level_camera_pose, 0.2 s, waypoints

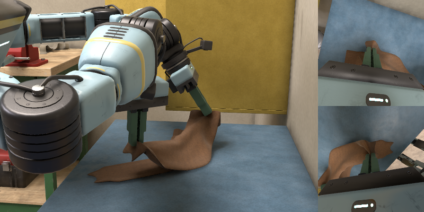R -47 286 842, -6 99 12, -89 0 -46, 4. L 115 281 1047, 54 84 -7, -13 -1 -99, 3. Base. Camera 370, 0 25 97, 100 0 0
R488571460494599512411500454004 L529570512554584493487499401003 B500500500

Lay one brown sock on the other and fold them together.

R483577463494599512412500453003 L524576515553584493488499401002
